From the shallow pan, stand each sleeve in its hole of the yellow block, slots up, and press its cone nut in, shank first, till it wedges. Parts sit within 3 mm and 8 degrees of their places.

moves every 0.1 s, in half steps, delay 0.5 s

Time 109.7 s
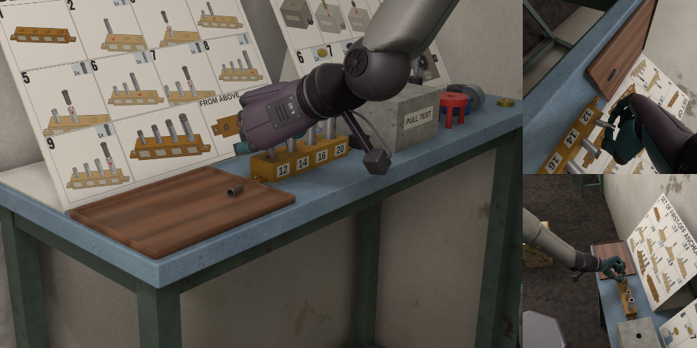C520 R502574495486542590408527473001t518534606i519556608m507544566r490542559l479541553e577466444

R512506502493500532500t501504498l500500501
R508512501496500523500e548548535
R506514499i500497499e528536526
R502516500
hold
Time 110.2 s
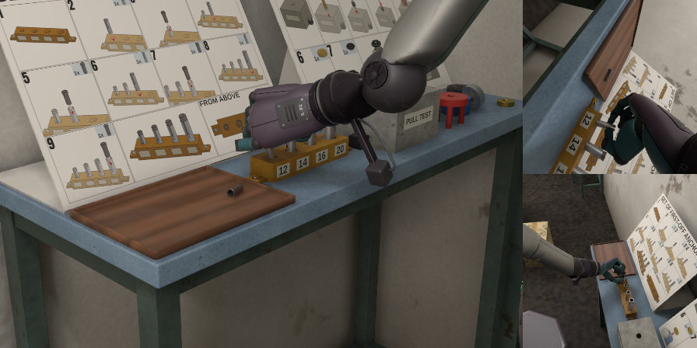C520 R503575496478544587404507472001t517534607i519556608m507544566r490542559l479541553e588473452

R502506498
R502502498
hold
hold
hold
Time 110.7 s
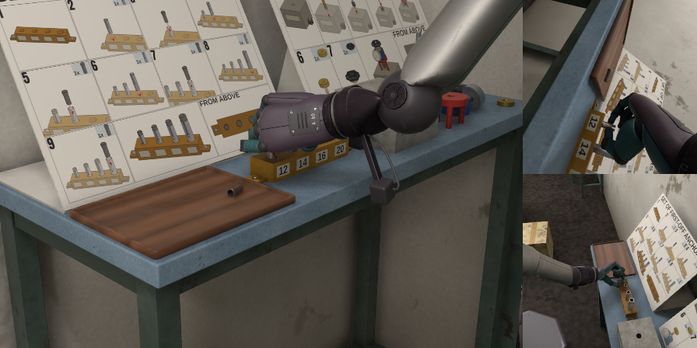C520 R504577496473543586404497472001t518534606i519556609m507544566r490542559l478541554e594480457

Rt500502499i500498499
Rt500499500i500499500
Rt500498500i500502500
Rt500496500i499505500
Rt500492501i499510499m500500502r500499502l500499501
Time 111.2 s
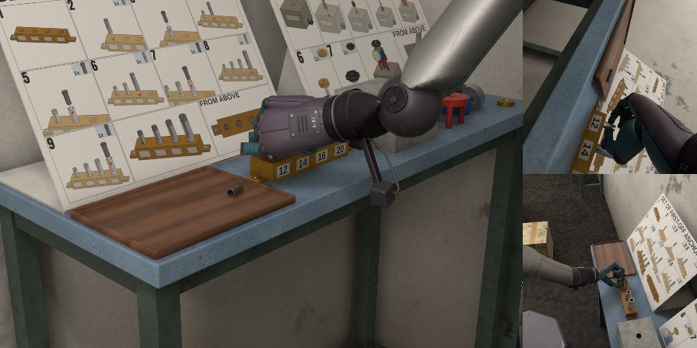C520 R504578496473543586404497472001t518534606i518556609m507544566r490542559l478541554e594481457

Rt500495500m500500505r500500502l500500502
Rt500499500i500504499m500500506r500500503l500500502
Rr500500502l500500502
Rm500500503r500500502
Rr500500502l500500502
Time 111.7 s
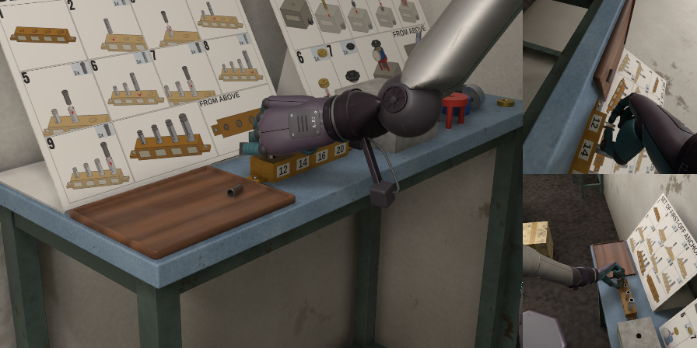C520 R504578496473543586404497472008t518529607i518562608m507544567r490542560l478541554e594481457

R499494496500502500500
R499488492498506498500r500499501
R496484488494514499500r500499501
R494484487489526498500l501499501
R490488485483542497500r500499501
R489490483477558498500
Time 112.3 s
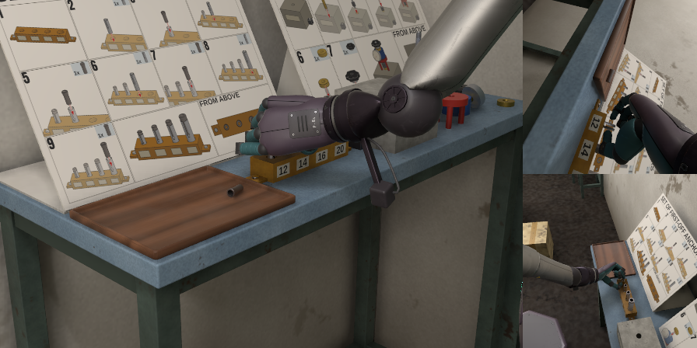C520 R504578496473543586404497472011t518528607i518566608m507544574r490542564l478540558e593480457

R487492482472570500500e397456453
R489492481468580503500e399464451
R491494481466586505500e408474456
R491494481465588510500e417484464
R491496479466590514500e431496476
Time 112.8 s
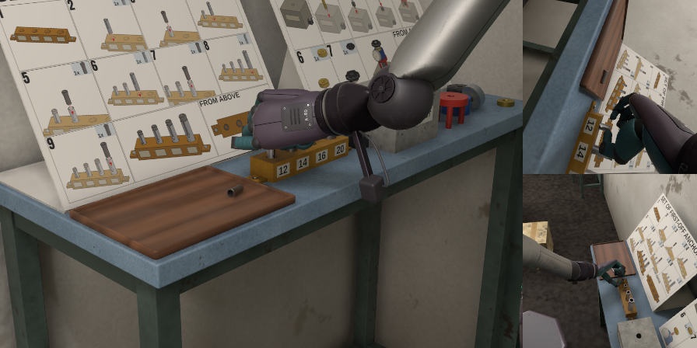C520 R503576495486549586401496486011t518528607i518566608m507544574r490540566l479539559e583474452

R491498479466590517500e444508491
R493498481469590521500e452516502
R493500481471590523500e459522509
R493500483476590526500e466526514
R493500483478590530500
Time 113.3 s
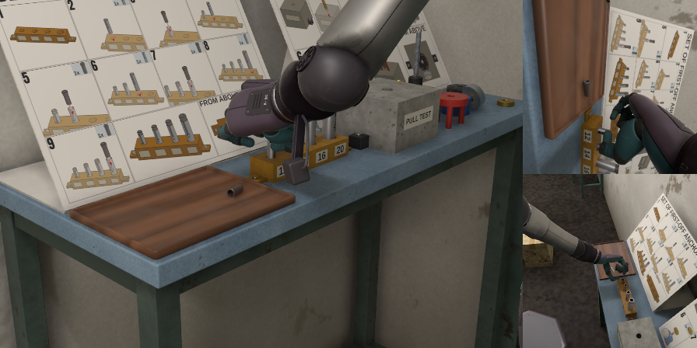C520 R503576492523564573406496533011t518528607i518566608m507544574r490540566l479539559e569469446

R494500485483590533500
R496498485487590534500
R496500486491588534500
R494500485495588535500
R494500485501588534500
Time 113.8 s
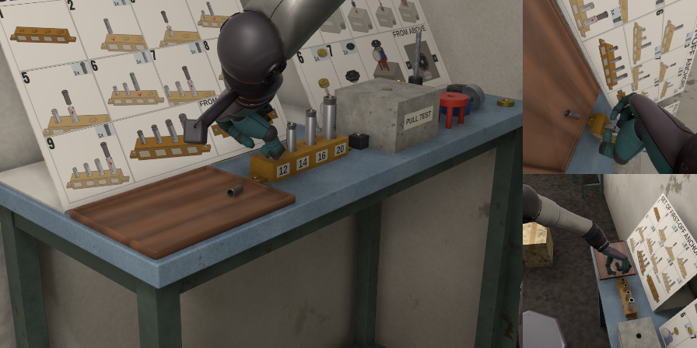C520 R502576487546581537441497581011t518528607i518566608m507544574r490540566l479539559e560471445

R494500485506590536500
R496500486510590535500
R496500486514588534500
R496500485517588532500
R494502485521588529500
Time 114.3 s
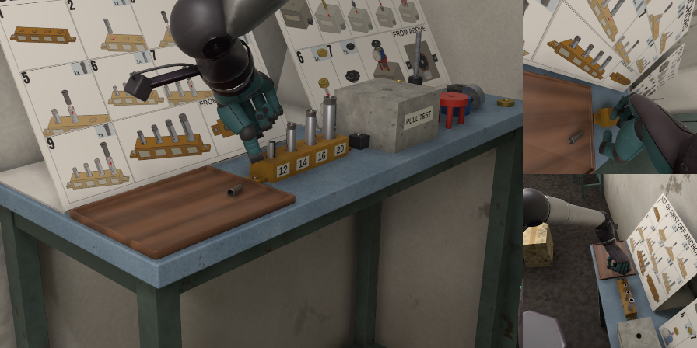C520 R500577483537593503497498600011t518528607i518566608m507544574r490540566l479539559e556476447

R494502485524590527500
R493502483526590524500
R491502483529588520500
R491502481531588517500
R491504483534588511500
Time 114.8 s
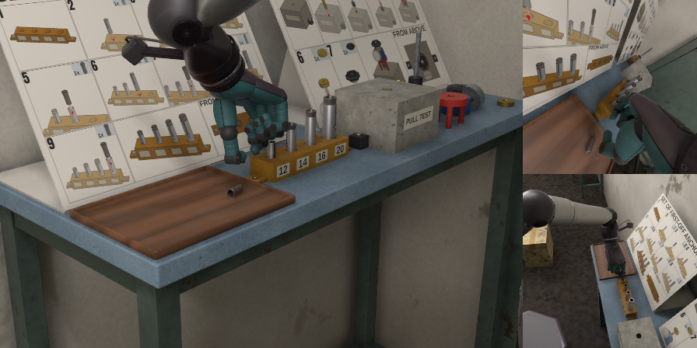C520 R498577480513599494553498585011t518528607i518566608m507544574r490540566l479539559e553478448

R489504481536590509500
R491504481535588505500
R489506481535584501500
R489506481532578497500
R489508481528568496500
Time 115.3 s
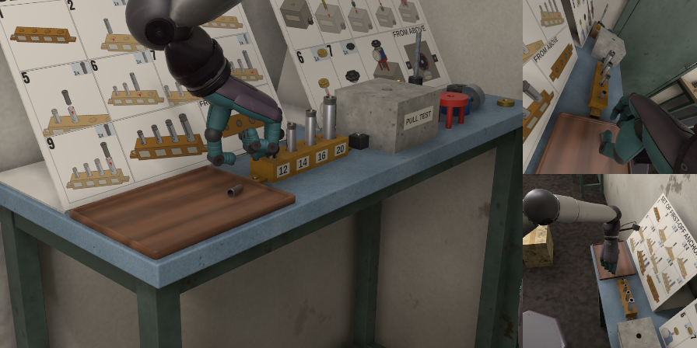C520 R495578477497599511594499535011t518528607i518566608m507544574r490540566l479539559e545482446

R491510483521554495500
R494510487515540496500
R496510490510526496500
hold
hold
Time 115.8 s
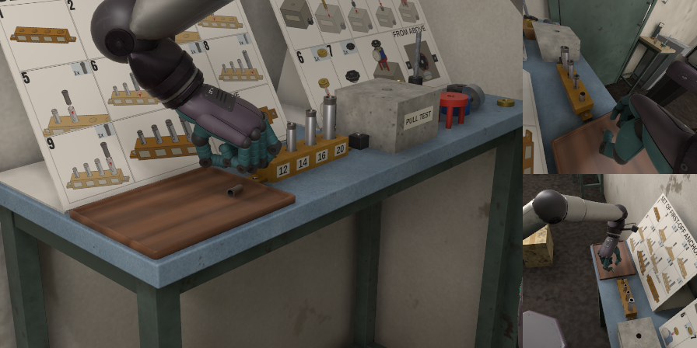C520 R494579475506595531599499484011t518528607i518566608m507544574r490540566l479539559e537487445

hold
hold
R502512500500502498500
R502522500497502494500
R502532500
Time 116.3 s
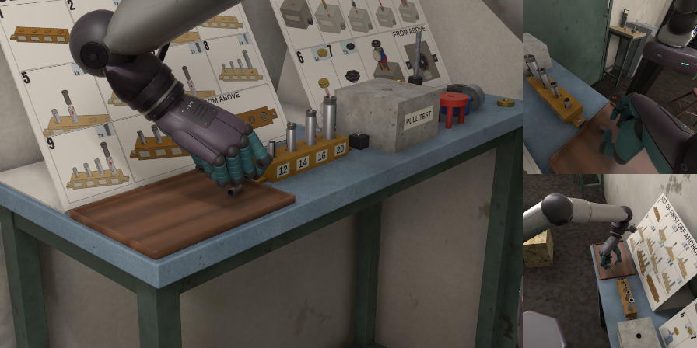C520 R493581473518591538591500458011t518528607i518566608m507544574r490540566l479539559e531493444

R502532500497502496500
R502526500
R502520500
hold
hold
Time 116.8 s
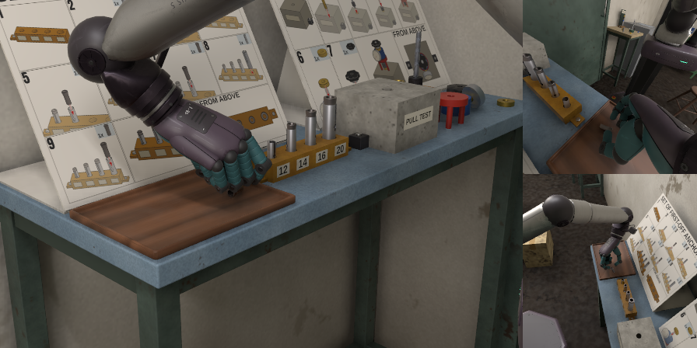C520 R493584473520591537590498456011t518528607i518566608m507544574r490540566l479539559e530496445

R502502500t499500500
hold
hold
Rt499504500i500495500
hold
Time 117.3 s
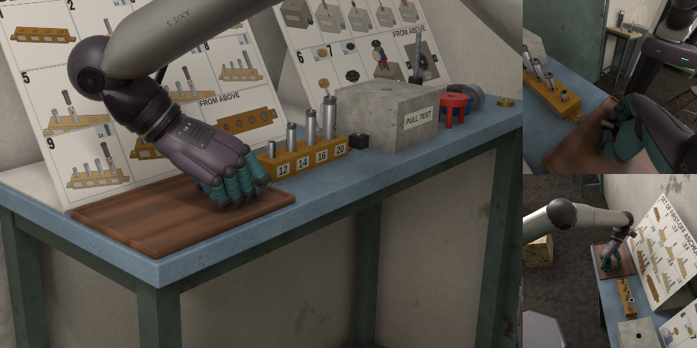C520 R493587473521591537590497456011t518529606i518566608m507544574r490540566l479539559e529498445

Ri500495500
Rt500502500i501495500
Ri501495500
Rt500498501i501495500
Rt499497501i500495500
Rt500500501i500499500
Rt499503499i500499498m500500499r500500499
Rt500506498i501497497m500500497r500500497l500500497
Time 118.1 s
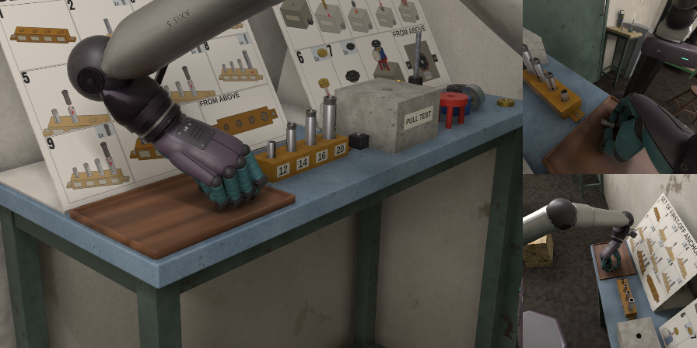C520 R493587473521591537590497456003t518533606i518559608m507544574r490540566l479539559e529499445

Ri501495497
Rm500500497r500500497
R502496500t500505499i501494498m500500497r500500497l501501498
R504490501500498500500m500500497l501501498
R504484501496494503500t500505498m500500497r500500497l500501498
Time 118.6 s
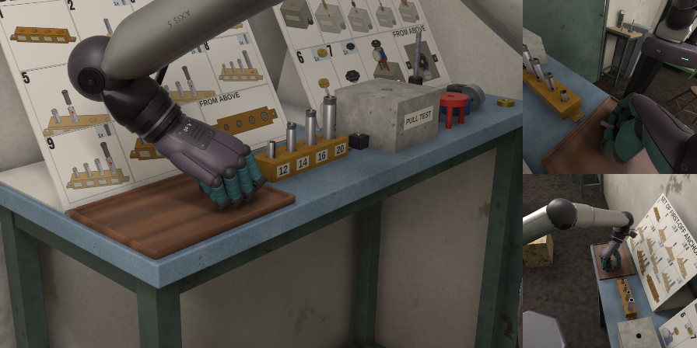C520 R493587473521591537590497456001t518534606i519555607m507544573r490540565l479539559e529499445

R505480503493486505500t501506497i501494497m500500497l500500498
R505476505489478508500t500504498i500496498m500500497r500501497l500500498
R507474509483468511500t500503499i500497499l500501498
R510474511478458512500r499502499l500501500
R510472515470448513500m500500501r499501501l500500501
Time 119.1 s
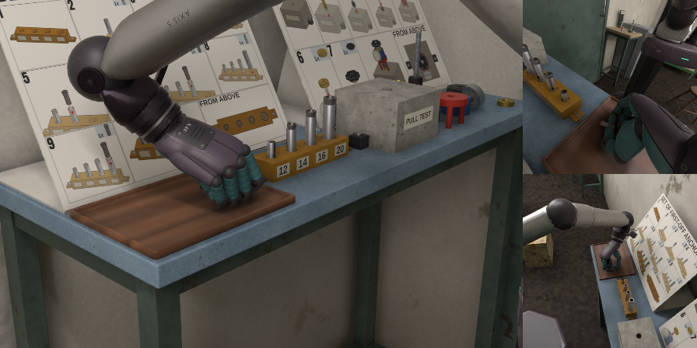C520 R493587473521591537590497456000t518535606i519554607m507544569r491540561l479540555e529498445

R513472516464436514500
R513472520456428513500
R516474522451422510500
R514476522448418506500
R514478522448418502500i501496498
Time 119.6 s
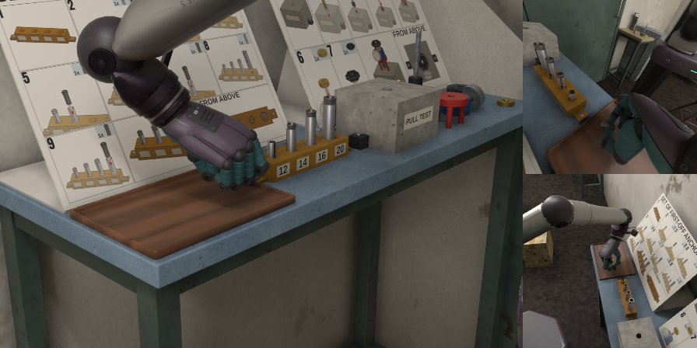C520 R493583474510595530596499473000t518535606i519554608m507544565r490542558l478541552e536491446

R514478522449416496500i501497498
R514480522450416492500
R512482522449416486500
R512484522450416480500
R512484522454416475500t501505498i501496498m500501499r500501499l500500499
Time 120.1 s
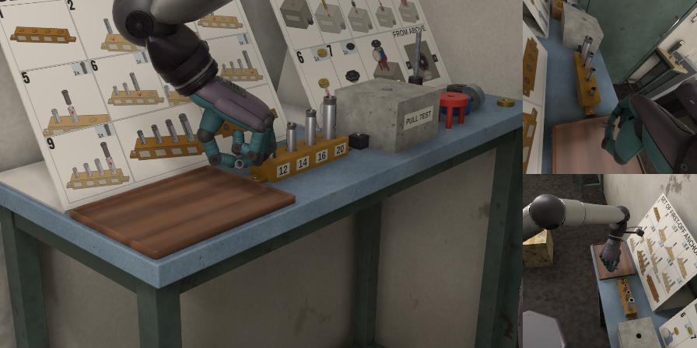C520 R495579477496600505599504516000t518535606i519554608m507544566r490542559l478541553e546485449

R512486522457416470500m500501498r500501498
R512486522460416466500t501506497i500495497l500501498
R512486522463416461500i500494497m500500498
R512486522467416459500r500501499
R512488522471416456500
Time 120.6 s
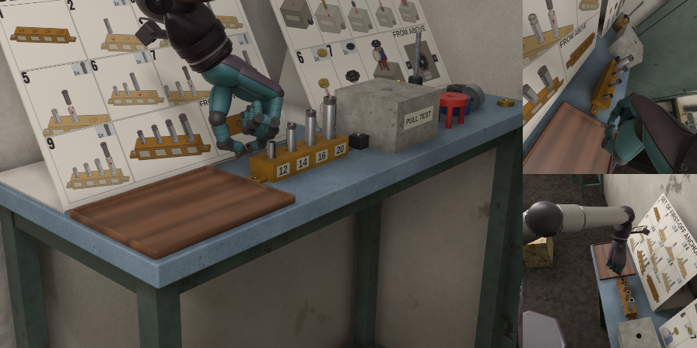C520 R498575480512594469573513567000t518535606i519554608m507544566r490542559l478541553e551487454

R512486524476416453500
R512488526482418450500
R512488526486422452500
R515490528491428455500
R514490526496436460500
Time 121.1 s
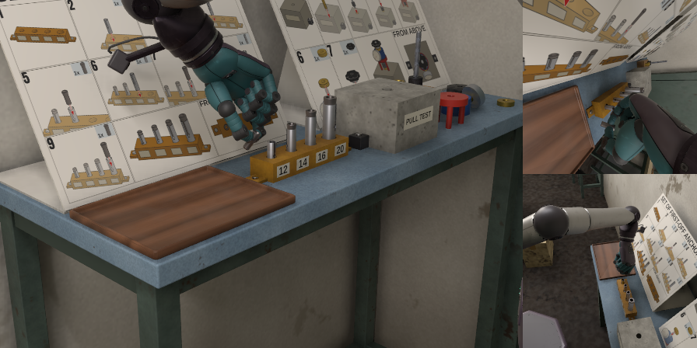C520 R501572485552577464532521592000t518535606i519554608m507545563r490543556l478542551e546491454

R514494526499448468500
R514500522500462476500i501495498
R511502519501476484500t500503499i500497499
Rt500502499m500500502r500499501l501499501
Rr500499502l501499502
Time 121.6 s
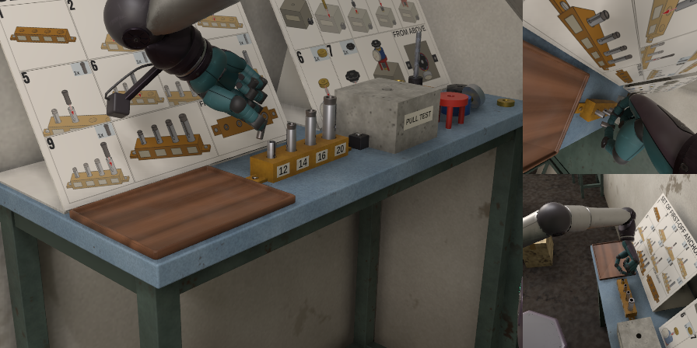C520 R504569491583555490493528596000t518535606i519554608m507545563r490543556l478542551e543492452

R502500502500498500500m500500503
R502500500r500499502
hold
hold
R504506497503500506500
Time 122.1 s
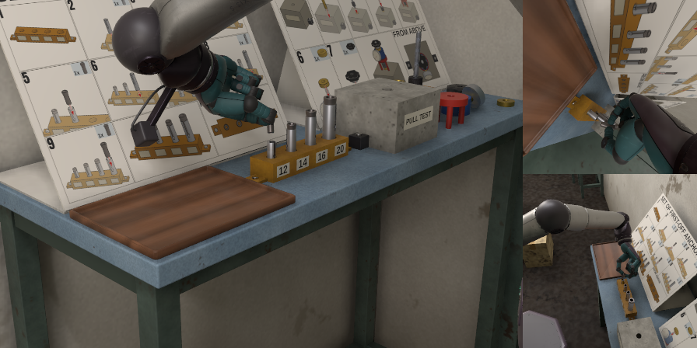C520 R506568496591540513474531592000t518535606i519554609m507545564r490543557l478541552e542490451

R504512497507500509500
R504516497507500509500
R502514500
R502512500
R502508500500502502500
R500506502
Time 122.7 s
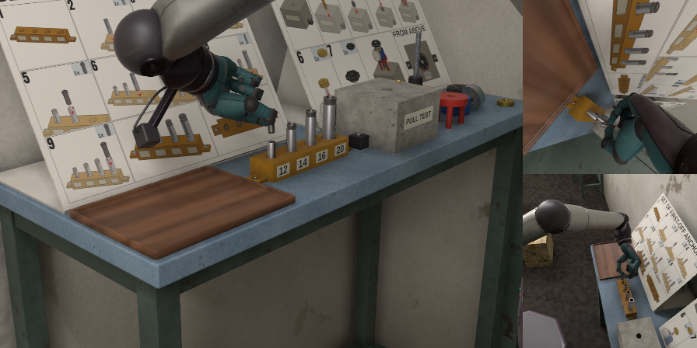C520 R506569496590541513473530591000t518535606i519554609m507545566r490541559l479541553e543490451

R501502504
R501502504507500503500
R501500504515500504500
R502500500526500508500
R501500496534500509500
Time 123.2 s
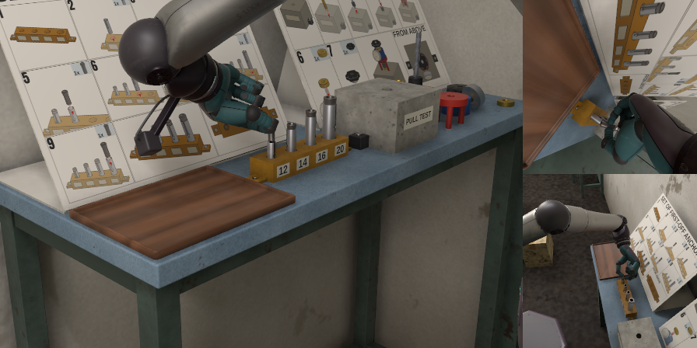C520 R507572496589544514472526592000t518535606i519554609m507545566r490541559l479541553e543490451

R502502489538498512500
R504504487538498510500e485502492
R504510489532500509500
R505514491521500507500
hold
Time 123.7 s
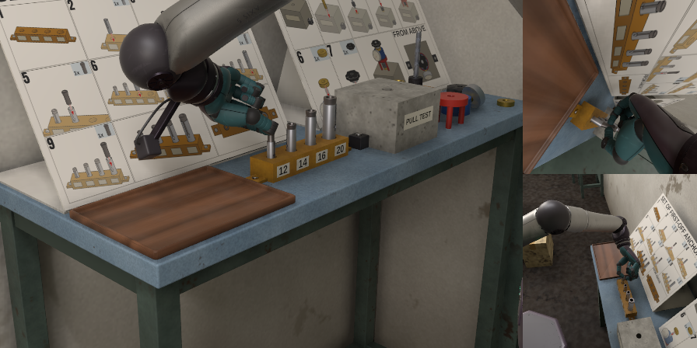C520 R506572497588545517472518594000t518535606i519554609m507545566r490541559l479541553e542490451

R502506498
hold
Rt502504499i501497498
Ri501496497r500501499
Rt502505498m500500498r500501498l500500499
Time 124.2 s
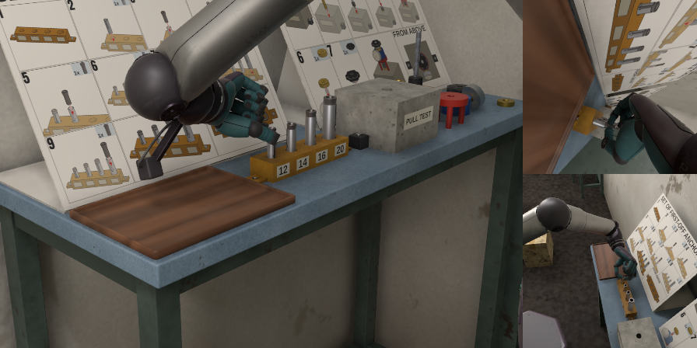C520 R507574496585546527471497596000t518535606i519554609m507545566r490541559l479541553e540491450

Ri501495497
Ri501496497
Rt500501499i500498499m500500501r500500501
Rt500499500i500501500m500500502l500500501
Rt500496501i499503500
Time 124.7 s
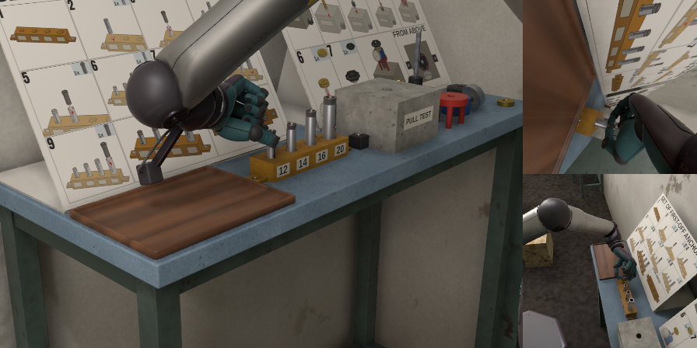C520 R507574496584546528471495596000t517535606i519554608m507545566r490542559l479541553e539491450

Rt501494502i500505500
Rt501491500i499511500m500500502r500498503l501499502
Rt501490501i499509500m499499505l501498503
Rt501495500m499500505r500498504l500499502
Rt501502500i500501499m500499505r500499503l500500502
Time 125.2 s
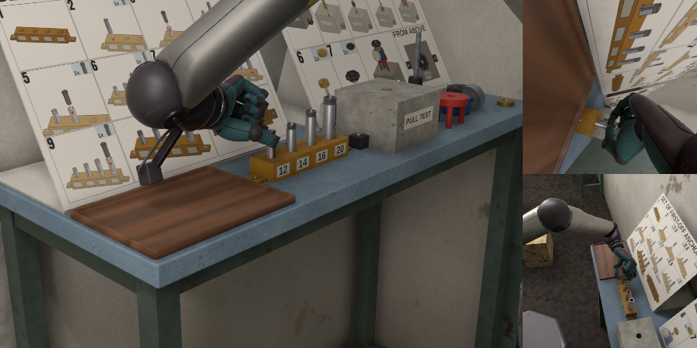C520 R507574496584546528471495596000t516535606i519555608m507545566r490542558l478541553e539491450

Rt500504500l500500502
R502496500m500500502r500500502
R502490500l500500502
R502484498
R506480489r500501501l500500502
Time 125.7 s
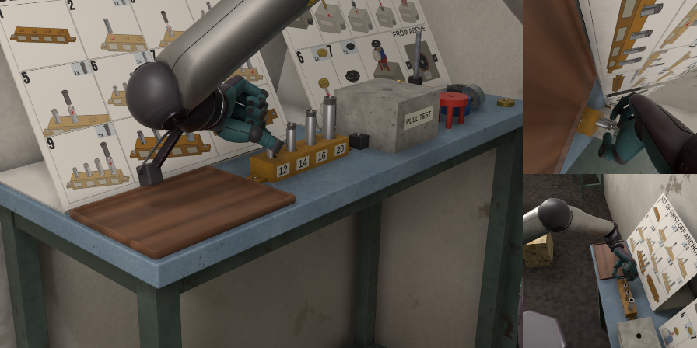C520 R507575496584546528471495596015t517525606i518566608m506544571r490540563l478539556e539491450

R509480480
R512486472
R511494470
R510504476
R506510487
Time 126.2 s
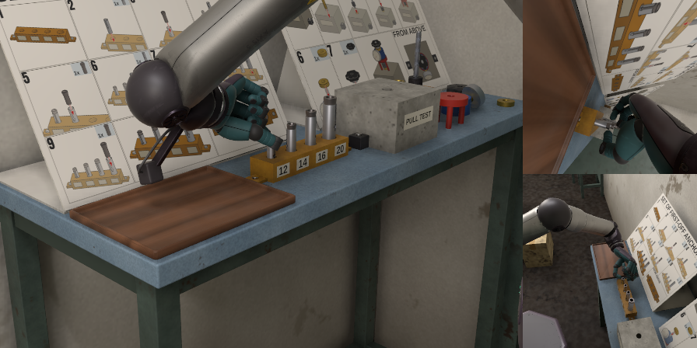C520 R507574496584546528471495596011t517528606i518566607m506544574r490540565l478539558e540491449

R503514493
R502516498
hold
hold
Ri500500501
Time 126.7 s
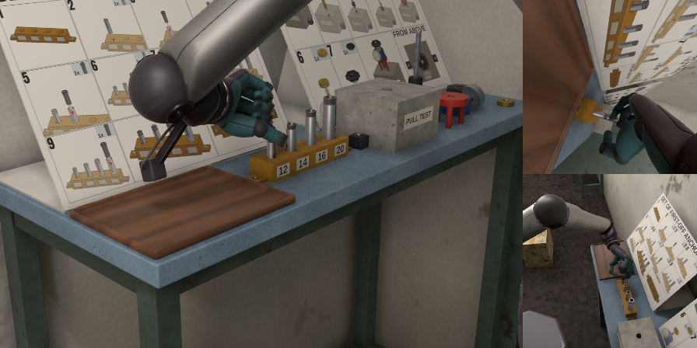C520 R509572491584546528471495596011t517528606i518566607m506544574r490540566l478539560e541488448

hold
hold
R502496500
R504482497
R510460496i500500501
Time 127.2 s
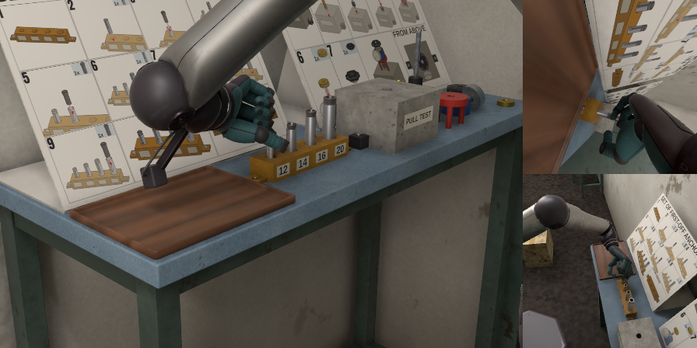C520 R509573491584546528471495596011t517528606i517566607m506544574r490540566l478539560e540489448

R517436491
R530414485
R539404478i500500499
R545412477
R541430477e547448476
R530456483
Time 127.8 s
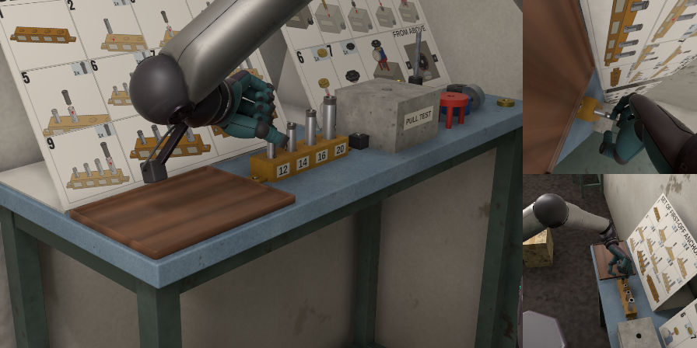C520 R509570490584546528471495596011t517528606i517566608m506544574r490540566l478539560e541487448

hold
hold
hold
hold
hold
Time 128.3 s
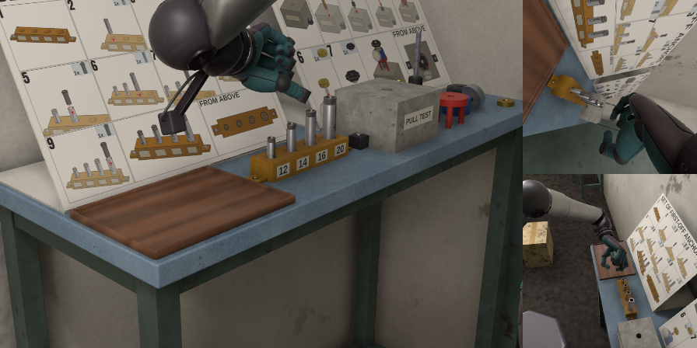C520 R516554486584546528471495596011t517528606i517566608m506544574r490540566l478539560e551473442

hold
hold
hold
hold
hold
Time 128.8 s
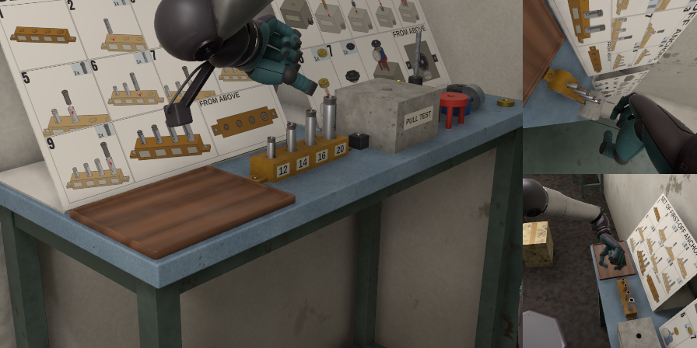C520 R517553486584546528471495596011t517528606i517566608m506544574r490540566l478539560e552472442

hold
hold
hold
hold
hold
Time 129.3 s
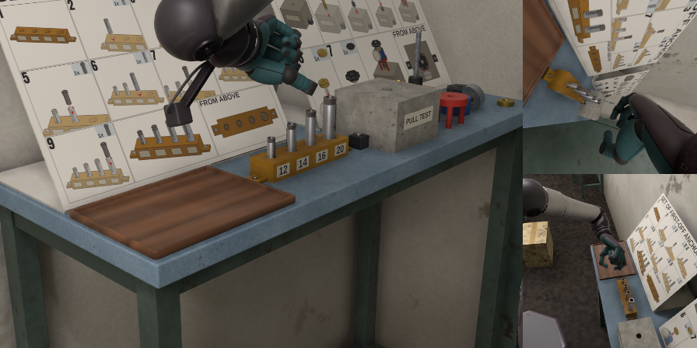C520 R517553486585546528471495596011t517528606i517566608m506544574r490540566l478539560e552472442

done
